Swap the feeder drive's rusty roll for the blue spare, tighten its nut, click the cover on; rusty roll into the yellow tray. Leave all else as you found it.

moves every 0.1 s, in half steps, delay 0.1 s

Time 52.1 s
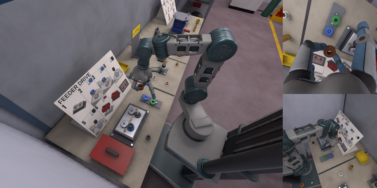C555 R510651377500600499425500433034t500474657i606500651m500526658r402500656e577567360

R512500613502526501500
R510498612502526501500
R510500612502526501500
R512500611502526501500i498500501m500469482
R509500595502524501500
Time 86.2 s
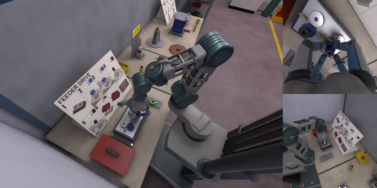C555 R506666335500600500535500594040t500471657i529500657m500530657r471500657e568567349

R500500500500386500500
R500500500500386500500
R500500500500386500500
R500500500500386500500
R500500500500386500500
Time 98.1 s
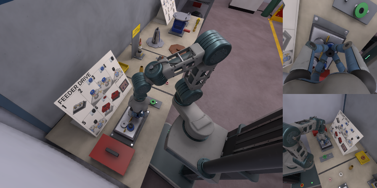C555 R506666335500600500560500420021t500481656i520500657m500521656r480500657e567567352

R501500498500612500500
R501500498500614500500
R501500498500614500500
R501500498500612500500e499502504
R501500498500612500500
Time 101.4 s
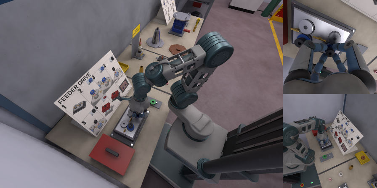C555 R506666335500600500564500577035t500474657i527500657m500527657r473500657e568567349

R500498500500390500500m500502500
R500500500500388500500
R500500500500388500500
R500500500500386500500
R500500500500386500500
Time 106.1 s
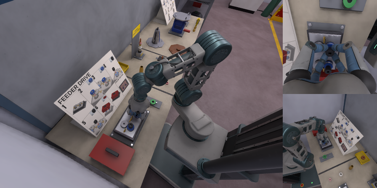C555 R506666335500600500522500402021t500480656i520500657m500519656r481500657e567567352

R502500501500614500500
R502500501500614500500e496500505
R502500501501614498500
R502500501498616499500
R502500501498616499500
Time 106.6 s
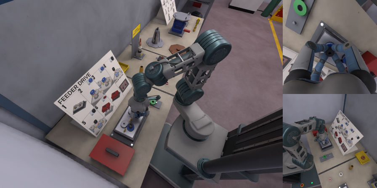C555 R506666335500600500435500424021t500480656i520500657m500519656r481500657e567567352

R503500499500614500500
R501500498500614500500
R501500498500614500500
R501500498500614500500
R501500498498614499500
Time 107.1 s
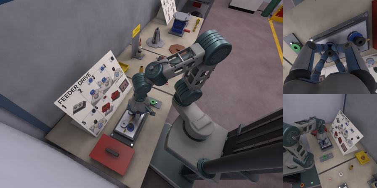C555 R506667335500600500404500528021t500480656i520500657m500519656r481500657e567566352

R501500498498614499500
R501500498500602500500
R501500498500578500500
R501500498500562500500
R501500498500556500500
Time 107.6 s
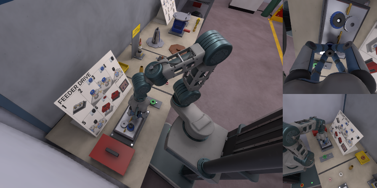C555 R506667335500600500450500587021t500480656i520500657m500519656r481500657e567566351

R501500498500556500500i462501473r539501471
R501500498500556500500i462501473r539501471
R501500498500556500500i462501473r539501471
R501500498500556500500t500525485i462501473r539501471
R499500497499556502500i462501473r539501471
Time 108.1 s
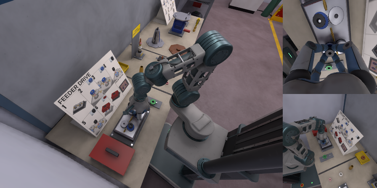C555 R506667335500600500497500600021t500480656i520500657m500519656r481500657e567566350

R499500497500556500500i462502473r539502471
R499500497500550500500i462502473r539502471
R499500497500536500500i462502473r539502471
R500500500500490500500i462502473r539502471
Ri462502473r539502471
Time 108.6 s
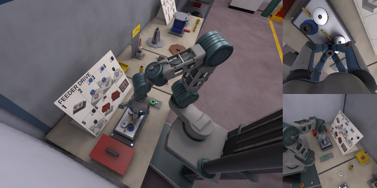C555 R506667335500600500533500595021t500480656i521500657m500519656r481500657e567566350

Ri462502472r539502471
Ri462502473r539502471
Ri462502473r539502471
Rt500517491i473501484m500474484r528501483
Rt500504498i493500497m500494497r507500497
Rt500498500i502500500m500502500r498500500
Rt500496500i504500500m500503500r496500500
Rt500494500i506500500m500507500r492500500
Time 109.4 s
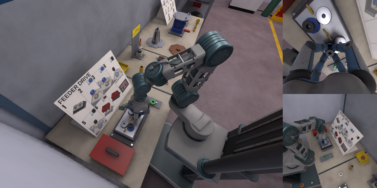C555 R506666335500600500524500597025t500478657i522500657m500521657r479500658e567566350

Rt500489500i511500500m500512500r487500499
Rt500492501i509500500r490500500
Ri505500500m500506500r494500500
hold
R500498500
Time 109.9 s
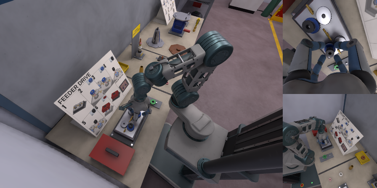C555 R506667335500600500524500597046t500468657i532500657m500533657r467500657e567566350

R500490500
R500470500500496500500
R500448500499490502500
R500434500499478502500
R499432497500468500500
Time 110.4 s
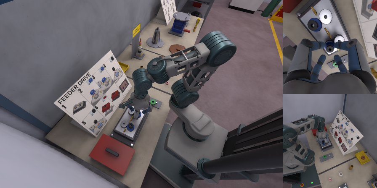C555 R506659335499600500520500598046t500467657i532500657m500533657r467500657e571567351

R493446489501462498500
R489464482501462498500
R485480476501462498500
R482486471500462500500
R481492469500462500500
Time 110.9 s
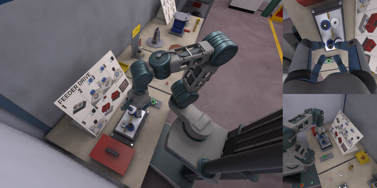C555 R503648330500600500483500598046t500467657i532500657m500533657r467500657e571567350

R479496466500462500500
R478498464500462500500
R478500464500462500500
R478500464500462500500
R478500464500462500500
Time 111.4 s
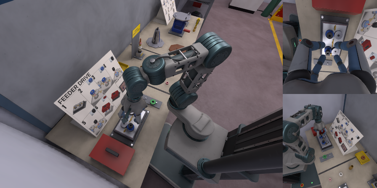C555 R499647322500600500453500588046t500467657i532500657m500533657r467500657e565566348

R477500461500462500500
R479500462500462500500
R478500464498462499500
R478500464498462499500
R476500463499462502500
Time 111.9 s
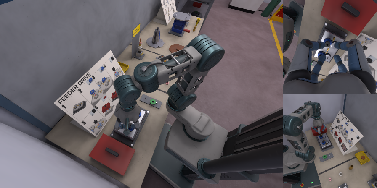C555 R493647312501600500426501567046t500467657i532500657m500533657r467500657e557566343

R476500463499462502500
R478500464500462500500
R478500464500462500500
R479500462499462502500
R478500464499462502500
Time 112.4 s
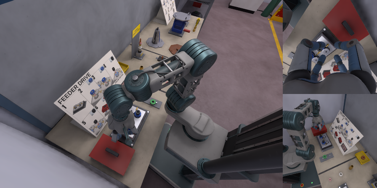C555 R487647301500600500406500534046t500467657i532500657m500533657r467500657e548567336

R478500464500462500500
R476500463500462500500
R478500464500462500500
R478500464500462500500
R478502464499462502500
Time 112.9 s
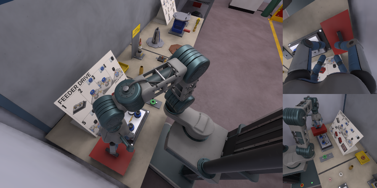C555 R482647292501600500400501503046t500467657i532500657m500533657r467500657e542569331

R478506464499462502500
R478512464500464500500
R479518466500468500500
R487528477500476500500
R494528487499486502500
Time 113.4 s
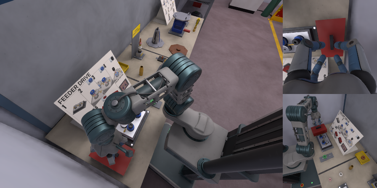C555 R476651283501600500405501470046t500467657i532500657m500533657r467500657e534572323

R497520495499494502500
hold
hold
hold
R500500500
hold
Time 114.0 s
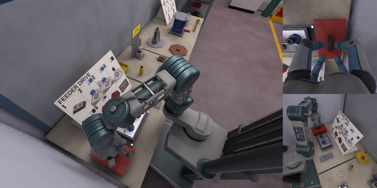C555 R475654282500600500406500467046t500467657i532500657m500533657r467500657e533572322

Rt500502500i499500500m500499500r502500500
R500514500t500503499i495500499m500496499r505500499
R500536500t500501500i500500501m500500501r501500500
R500552500t500505498i494500498m500494498r507500498
R500556500t500500501i501500501m500501501r499500501
R500548500t500503499i494500498m500494498r506500498
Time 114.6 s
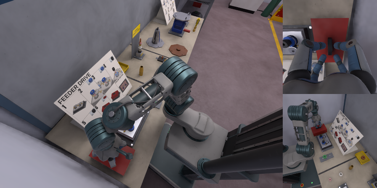C555 R475662282500600500406500467040t500471656i529500657m500530656r472500656e532573321

R502536501t500498501i502500501m500501501r497500501
R502520501m500501501
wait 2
R500500500
hold
Rt500504500i496500500m500495500r504500500
hold
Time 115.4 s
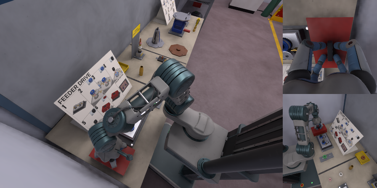C555 R476668282500600500406500467041t500470657i530500657m500530657r470500657e530574320

Rt500504500i496500500m500495500r504500500
Rt500504500i496500500m500495500r504500500
Rt500504500i496500500m500495500r504500500
Rt500504500i496500500m500495500r504500500
Rt500505500i496500500m500500499r504500500
Rt500499500i498500500m500501499r504500500
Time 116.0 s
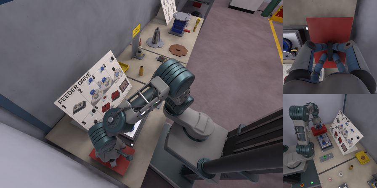C555 R476668282500600500406500467028t500477658i523500658m500523658r477500657e530574320

R500500500t500502499i498500499m500496498r502500499
Rt500512494i481500491m500478490r518500491
Rt500523487i467500479m500464479r531500480
Rt500527483i460500472m500459472r538500473
R500492500t500526484i462500473
R500470500t500525485
